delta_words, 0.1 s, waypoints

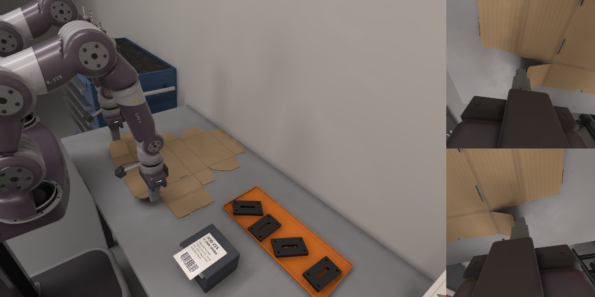R -163 640 584, 0 100 0, 59 0 -81, 0. L -382 640 885, 1 100 0, 60 0 -80, 0. Base. Camera 683, 6 59 81, 100 -9 0

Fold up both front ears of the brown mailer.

R left 5 up 6 away 6 tipaway 0 open 1 L right 5 up 6 near 7 tipaway 0 B500501500
